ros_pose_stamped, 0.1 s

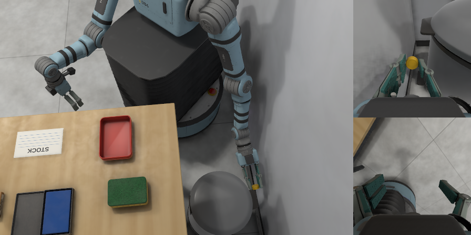R 454 -212 457, 0 0 -100, 0 -100 0, 120. L 202 610 300, 48 75 -46, 80 -59 -13, 30. Camera 620 550 1554, -32 -29 -90, -64 77 -1
right_pose: {position: {x: 0.4540, y: -0.2118, z: 0.4569}, orientation: {x: 1.000, y: 0.000, z: 0.000, w: 0.000}}
right_gripper: {position: 0.1200}
left_pose: {position: {x: 0.2023, y: 0.6099, z: 0.3000}, orientation: {x: -0.778, y: -0.353, z: -0.436, w: 0.282}}
left_gripper: {position: 0.0298}

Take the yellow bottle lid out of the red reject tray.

right_pose: {position: {x: 0.4539, y: -0.2118, z: 0.4564}, orientation: {x: 1.000, y: 0.000, z: 0.000, w: 0.000}}
left_pose: {position: {x: 0.2175, y: 0.6213, z: 0.3147}, orientation: {x: -0.769, y: -0.347, z: -0.457, w: 0.280}}
left_gripper: {position: 0.0000}
